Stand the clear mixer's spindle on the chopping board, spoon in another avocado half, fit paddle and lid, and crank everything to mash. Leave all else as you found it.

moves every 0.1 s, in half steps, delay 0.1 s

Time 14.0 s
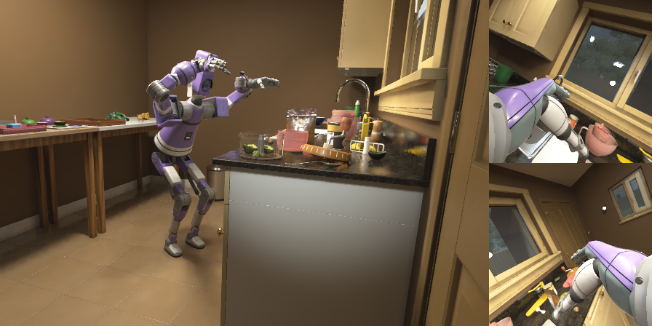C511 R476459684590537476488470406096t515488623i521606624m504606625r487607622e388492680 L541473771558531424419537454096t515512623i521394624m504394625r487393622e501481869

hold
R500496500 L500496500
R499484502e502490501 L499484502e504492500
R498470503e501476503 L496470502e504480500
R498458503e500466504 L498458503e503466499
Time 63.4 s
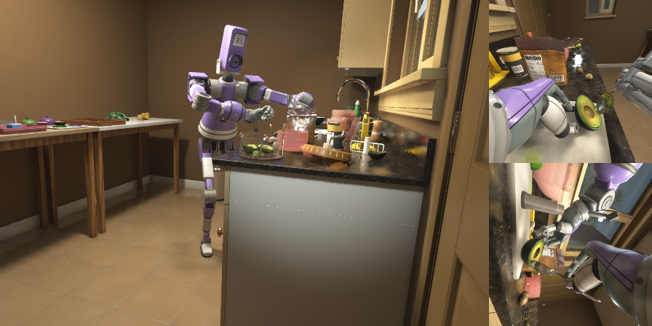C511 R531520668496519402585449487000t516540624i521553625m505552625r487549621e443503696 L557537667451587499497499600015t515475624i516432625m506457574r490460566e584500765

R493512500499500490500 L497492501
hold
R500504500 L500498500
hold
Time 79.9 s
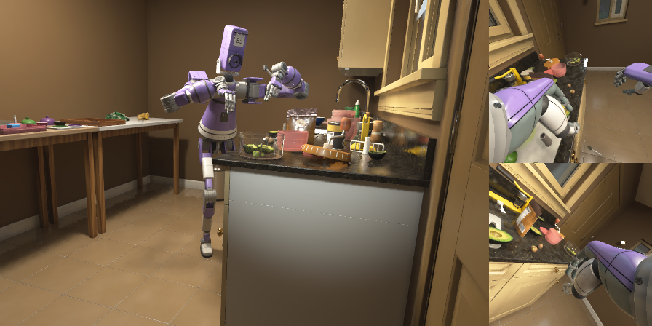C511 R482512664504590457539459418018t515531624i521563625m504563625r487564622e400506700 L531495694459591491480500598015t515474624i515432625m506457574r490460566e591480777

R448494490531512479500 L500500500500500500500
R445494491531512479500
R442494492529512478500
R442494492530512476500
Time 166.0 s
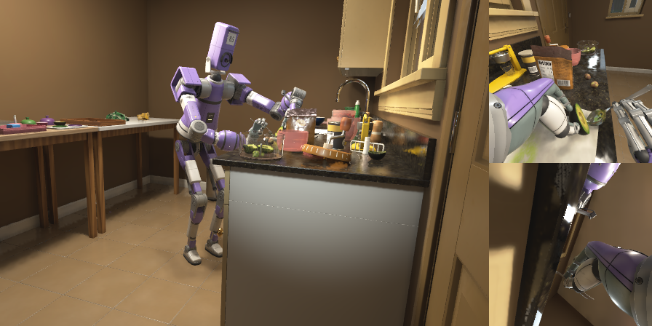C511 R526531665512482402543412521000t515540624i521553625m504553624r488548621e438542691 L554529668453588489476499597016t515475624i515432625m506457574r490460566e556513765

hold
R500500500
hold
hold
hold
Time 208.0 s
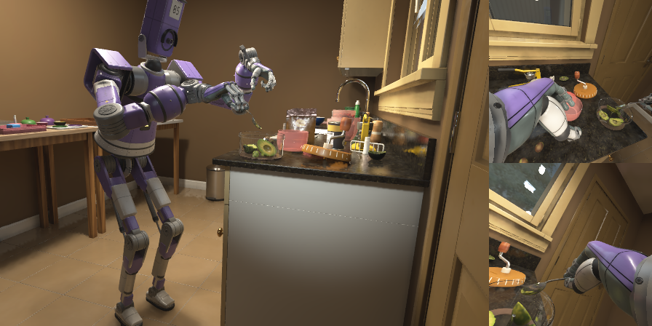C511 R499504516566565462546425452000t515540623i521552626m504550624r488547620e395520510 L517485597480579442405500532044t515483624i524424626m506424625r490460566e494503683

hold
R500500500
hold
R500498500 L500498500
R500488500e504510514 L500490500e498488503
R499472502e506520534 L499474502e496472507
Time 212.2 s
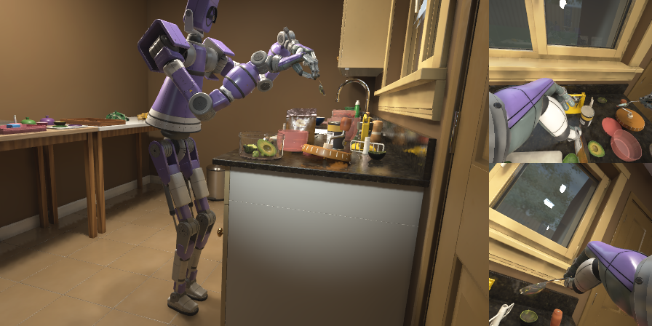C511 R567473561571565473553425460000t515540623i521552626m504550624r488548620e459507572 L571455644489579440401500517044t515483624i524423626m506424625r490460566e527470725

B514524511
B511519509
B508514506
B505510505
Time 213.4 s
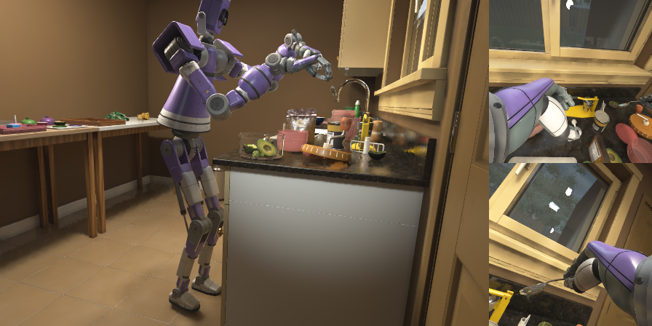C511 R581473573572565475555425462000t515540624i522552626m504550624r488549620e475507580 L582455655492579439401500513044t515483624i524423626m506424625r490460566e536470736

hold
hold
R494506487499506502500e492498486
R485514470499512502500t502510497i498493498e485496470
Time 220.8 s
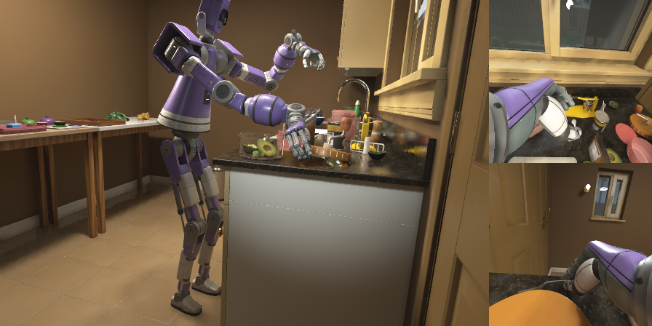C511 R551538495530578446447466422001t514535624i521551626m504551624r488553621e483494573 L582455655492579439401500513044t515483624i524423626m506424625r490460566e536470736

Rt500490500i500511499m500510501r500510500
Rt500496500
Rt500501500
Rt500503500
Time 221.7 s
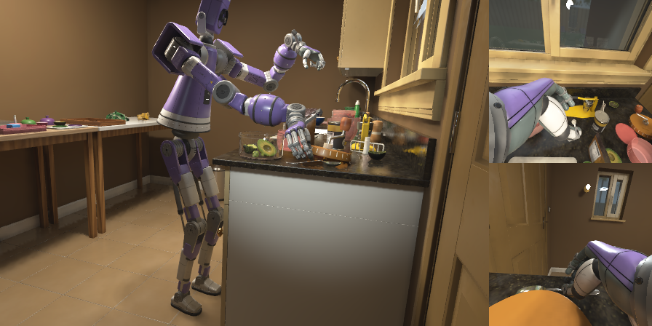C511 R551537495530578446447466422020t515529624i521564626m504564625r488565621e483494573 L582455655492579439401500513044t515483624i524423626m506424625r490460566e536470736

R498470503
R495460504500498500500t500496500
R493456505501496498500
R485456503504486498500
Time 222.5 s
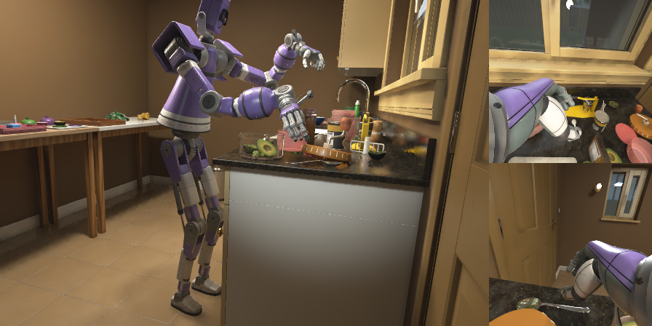C511 R548524497538580453458470414032t515524624i521571626m504570625r488571621e469505570 L582455655492579439401500513044t515483624i524423626m506424625r490460566e536470736

R473452503511464493500
R474454505510464494500
R476458509510462494500
R478460515510462494500
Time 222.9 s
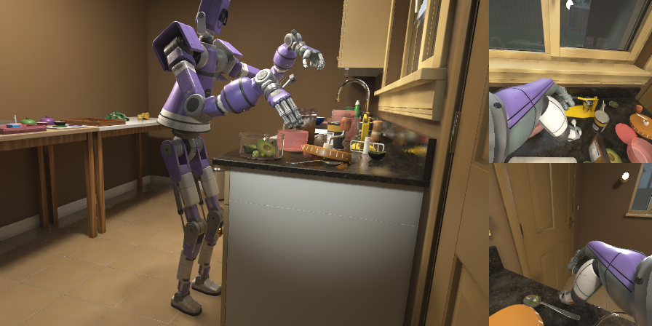C511 R542513498553581474483480404048t515515624i521579626m504578625r488579621e456509564 L582455655492579439401500513044t515483624i524423626m506424625r490460566e536470736

R479462520510464494500
R479466527512464495500
R484470532513464494500
R486472536513462494500
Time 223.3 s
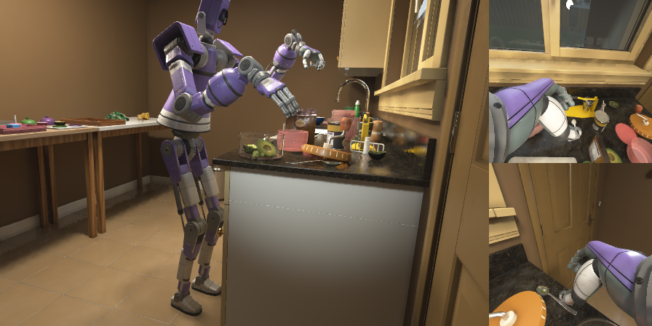C511 R537505503560580494508487401048t515515624i521579626m504578625r488579621e447508559 L582455655492579439401500513044t515483624i524423626m506424625r490460566e536470736

R485472538513462494500
R485474538512464495500
R487474539510464494500
R488474540510462494500
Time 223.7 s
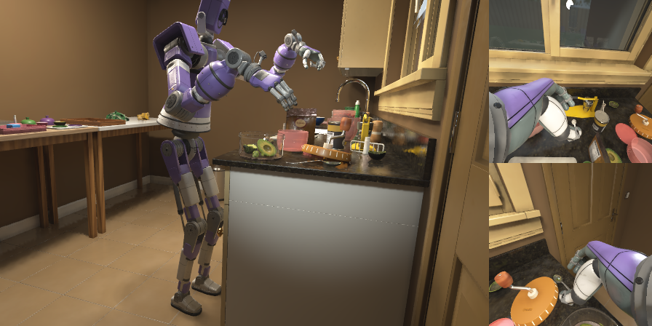C511 R534499512562577517533494406048t515515624i521579626m504578625r488579621e440507556 L582455655492579439401500513044t515483624i524423626m506424625r490460566e536470736

R488474537512464495500
R489478531512470495500
R492484525509476496500
R495490516
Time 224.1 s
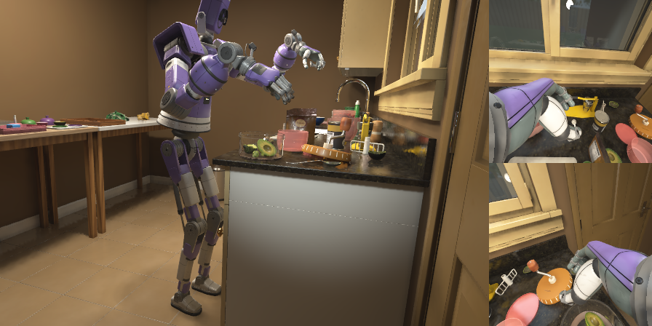C511 R532494521558572538556499417048t515515624i521579626m504578625r488579621e437504553 L582455655492579439401500513044t515483624i524423626m506424625r490460566e536470736

hold
R500500500501498498500
hold
R500502500500500500500
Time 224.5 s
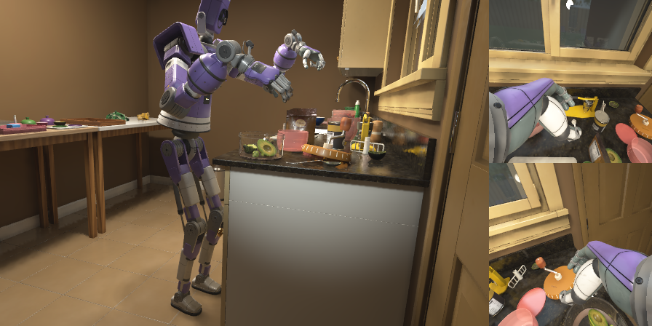C511 R531492523556571543561500421048t515515624i521579626m504578625r488579621e437504552 L582455655492579439401500513044t515483624i524423626m506424625r490460566e536470736

hold
hold
hold
B501497497
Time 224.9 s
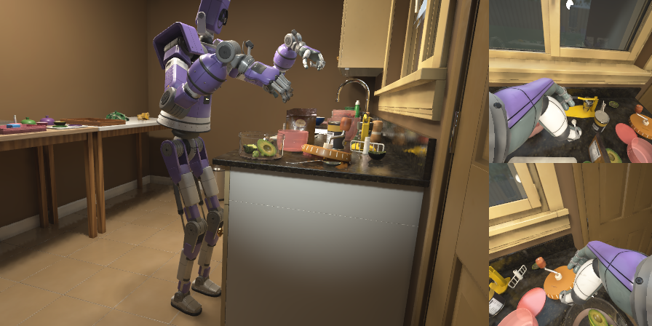C511 R531492523556571543561500421048t515515624i521579626m504578625r488579621e437504552 L582455655492579439401500513044t515483624i524423626m506424625r490460566e536470736

B503493492
B506487486
B508482481
B509477475
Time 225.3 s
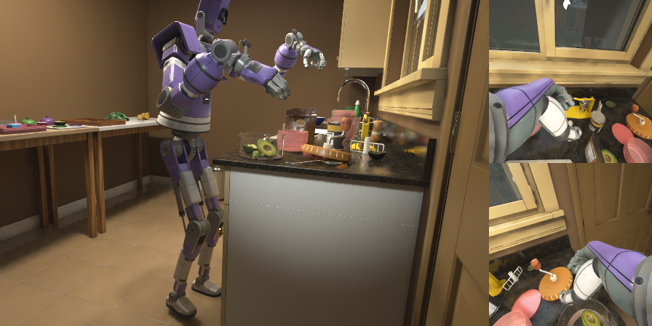C511 R527492517557571541558500419048t515515624i521579626m504578625r488579621e435504550 L582455648490579439401500516044t515483624i524423626m506424625r490460566e537470731

B511472471
B512469467
B514465463
B515463460
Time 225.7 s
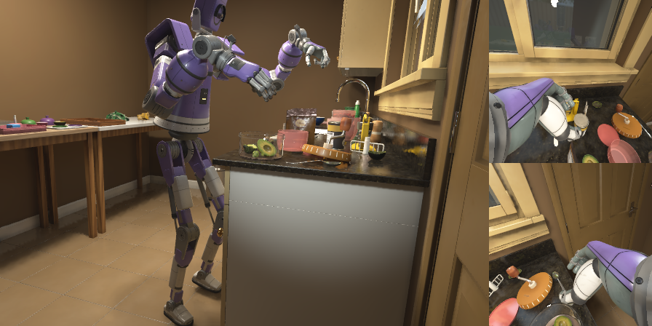C511 R513492498561571536551500414048t515515624i521579626m504578625r488579621e425504539 L579455624485579441403500525044t515483624i524423626m506424625r490460566e542470712

B515462459
B515461458
B515462459
B515462459
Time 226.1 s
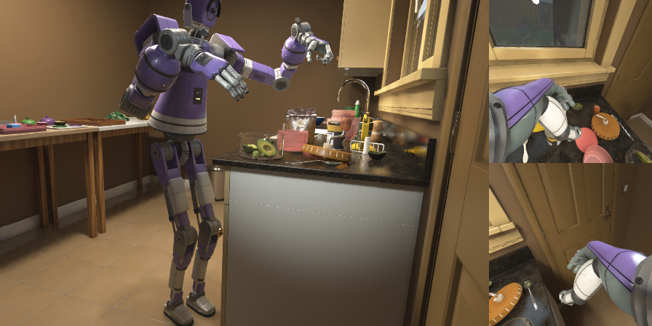C511 R492493473565571528541500409048t515515624i521579626m504578625r488579621e409504526 L573455590478579443407500536044t515483624i524423626m506424625r490460566e546470683

B514463461
B514466464
B513469467
B511473471
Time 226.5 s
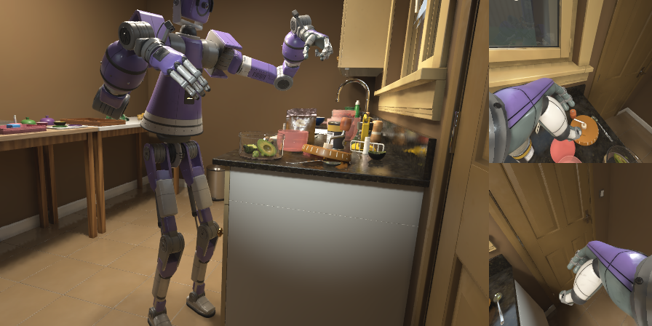C511 R470493453567571521530500405048t515515624i521579626m504578625r488579621e393504514 L563455561472579446411500546044t515483624i524423626m506424625r490460566e547470656

B509478476
R501498503 B507483481
B505488487
B503493493
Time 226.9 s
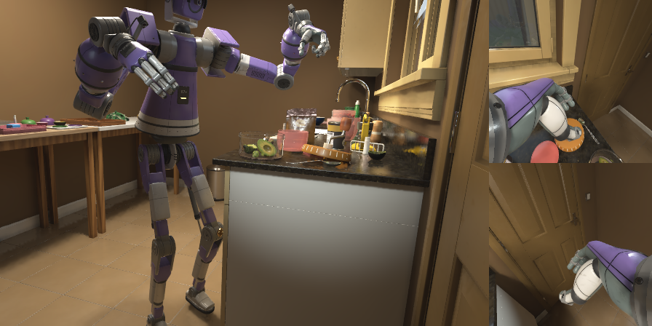C511 R456493443569571517524500403048t515515624i521579626m504578625r488579621e382504508 L555455544468579448414500552044t515483624i524423626m506424625r490460566e546470638

hold
hold
hold
hold
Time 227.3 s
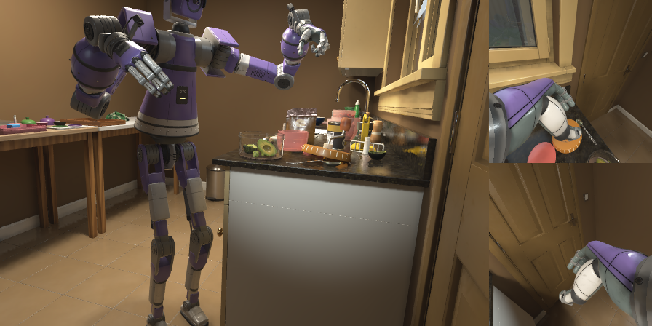C511 R454492442569571516523500403048t515515624i521579626m504578625r488579621e380504507 L555455542468579448415500552044t515483624i524423626m506424625r490460566e545470634

hold
R510510511501494498500 L511510504503492499500t500498500i500503500m500502500
R524518523503488495500 L526520511506482501500t500496500
R540532539505482491500 L539528516509472501500t501488498i499507499m500506499r500500498
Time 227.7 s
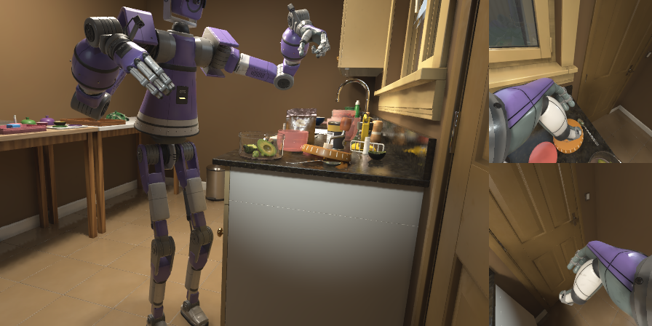C511 R456494443569570518526500403048t515515624i521579626m504578625r488579621e380504507 L556456542470580448413499549042t515482624i524425626m506425625r490460566e545470635

R551544551506476490500 L547532518511466502500t500499500i500502500m500501500r499500500
R561552559509470489500 L550536518511464502500t500501500i500499500r500500501
R564552561509468489500 L548536517513464501500i501498500r500500501
R567556564508466486500 L548536517513462501500
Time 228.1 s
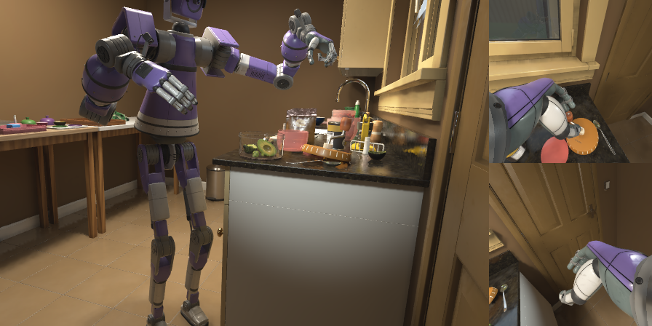C511 R467502454569564535543502410048t515515624i521579626m504578625r488579621e384509511 L566463546481583448404495527037t515479624i523427625m506427625r490460566e545470637

R565554563508468486500 L545532517512464500500
R565554563508468486500 L545534517512464500500
R567554564508468486500 L547534518513464501500
R564552561509468489500 L548534517513464501500
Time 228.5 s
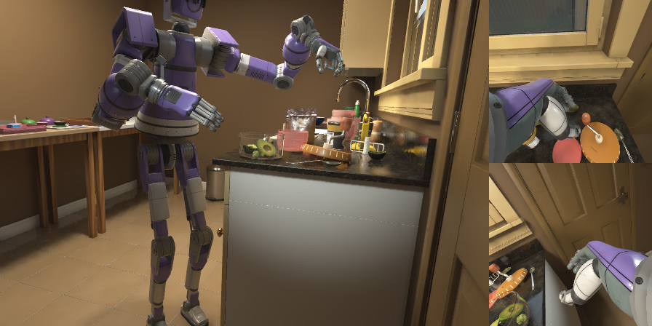C511 R480513469564555554563502423048t515515624i521579626m504578625r488579621e390514516 L577471550494588452400493501038t515479624i524427625m506426625r490460566e545470635

R558546555508472491500 L546534516512464500500
R543534541505480491500 L545534515512464500500
R530524529503488495500 L546534516513462501500
R514510513501494498500 L548532514512464500500
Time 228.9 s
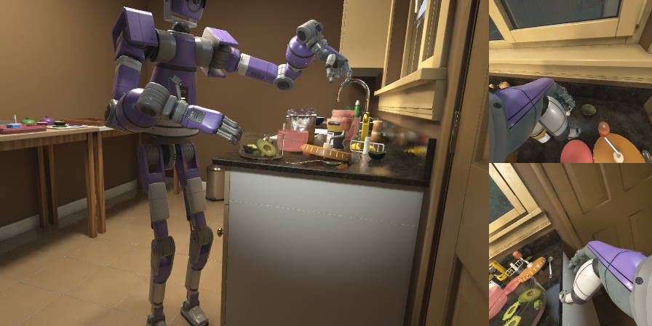C511 R491522479557548567576500435048t515515624i521579626m504578625r488579621e399516519 L587478554504592460404493474038t515480624i524427625m506426625r490460566e545471631

L548536514512464500500
L548538517512464500500
L553542517512464500500
L557554517512466500500
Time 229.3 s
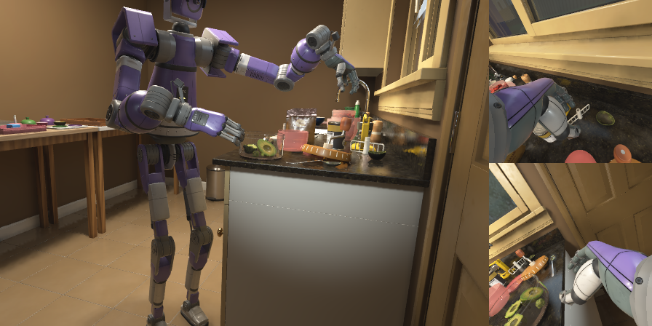C511 R492523481556547568577500437048t515515624i521579626m504578625r488579621e400516519 L598486557513595470414496449038t515480624i524427625m506426625r490460566e546472624

L562568517511468502500
L559582518509474501500e496510472
L554586518505484499500
L548590517503492499500
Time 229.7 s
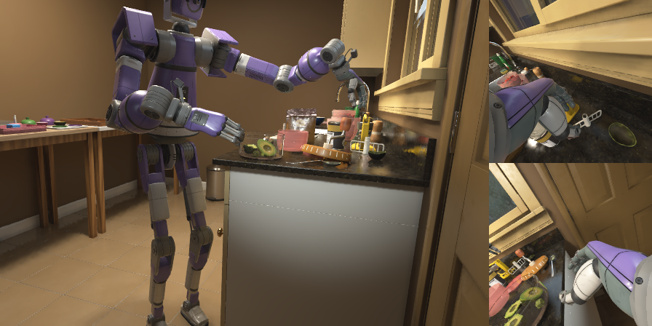C511 R492523480556547568577500437048t515515624i521579626m504578625r488579621e400516519 L610500562517597480426499433038t515480624i524427625m506426625r490460566e545474617

L538584511
L528564507
L518542506499500497500
L508520502
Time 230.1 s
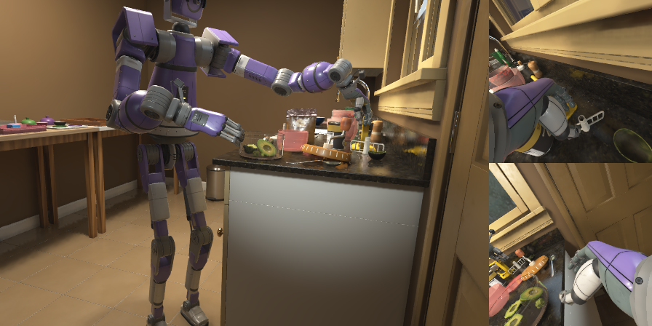C511 R492523480556547568577500437048t515515624i521579626m504578625r488579621e400516519 L617516564517597481428500431038t515480624i524427625m506426625r490460566e543478614

L502508501
L500502500500500500500
hold
hold
L508516498
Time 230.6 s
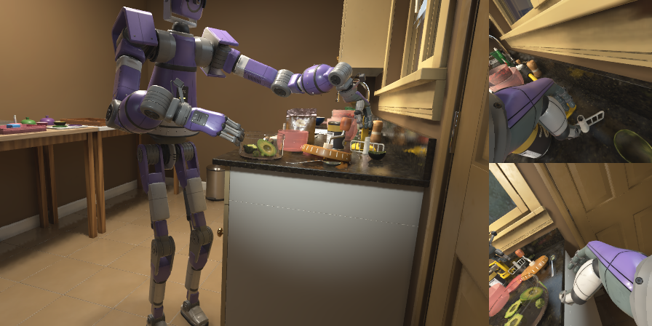C511 R492523480556547568577500437048t515515624i521579626m504578625r488579621e400516519 L618518564518597481428500431038t515480624i524427625m506426625r490460566e543479614

L516534496
L517550494
L515552495t500498500i500502500m500503500
L509546496t500496500i499501500m500502500
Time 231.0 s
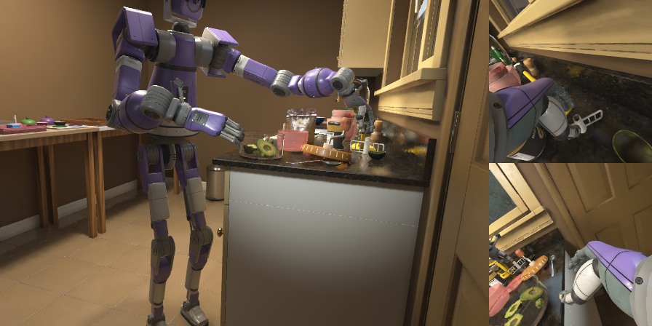C511 R492523480556547568577500437048t515515624i521579626m504578625r488579621e400516519 L621524563518597481428500431038t515480624i524427625m506426625r490460566e542480611

L504536498t501484497i499507499m500507498r500500498
L500522500t500500501i499500500m500501500r501500500
Lt501490498i500506499m500506499r500500499
L500500500t499506501i501499500m500499501r500500501
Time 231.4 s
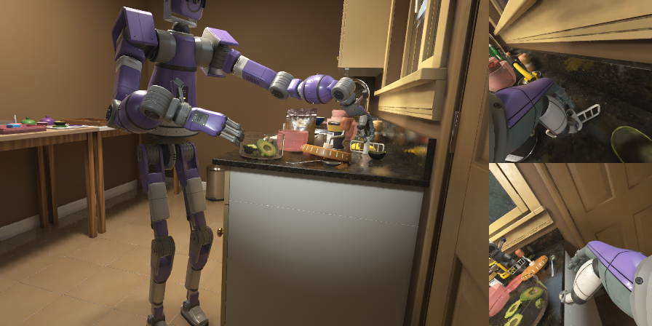C511 R492523480556547568577500437048t515515624i521579626m504578625r488579621e400516519 L622531563518597481428500431023t516470623i523431625m506432624r490460565e541482608

Li501500501
Lt499502501i500500501m500501501
Lt500498501i500503501m500504501
Li500505500m500505500
